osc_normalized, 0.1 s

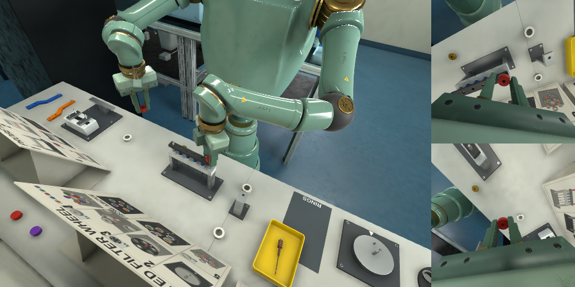R 418 -190 192, -1 0 -100, 90 -43 -1, 21. L 453 86 152, 1 0 -100, 59 81 0, 31. Base. Camera 809 280 642, -61 -31 -73, -50 87 5

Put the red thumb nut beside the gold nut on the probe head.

[0.000, 0.000, 0.000, 0.000, 0.000, 0.000, 1.00, 0.001, 0.001, 0.003, -0.010, -0.002, 0.325, 0.44, 0.000, 0.000, 0.000]
